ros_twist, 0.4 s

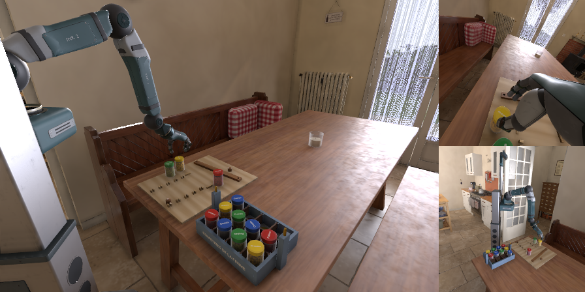R 489 -342 867, 33 14 -94, 39 -92 0, 51, tips 15 14 125, 24 79 126, 6 80 125. Base. Camera -525 -482 1303, 92 -6 -39, -7 -100 -2

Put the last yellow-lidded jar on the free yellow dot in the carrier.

twist: {linear: {x: 0.000, y: 0.002, z: -0.009}, angular: {x: 0.00, y: 0.00, z: 0.00}}
gripper: {position: 0.050}
thumb: {thumb_x: 0.000, thumb_y: 0.000, thumb_z: 0.000}
index: {index_x: 0.000, index_y: 0.000, index_z: 0.000}
middle: {middle_x: 0.000, middle_y: 0.000, middle_z: 0.000}
cmd_vel: {linear: {x: 0.000, y: 0.000}, angular: {z: 0.000}}
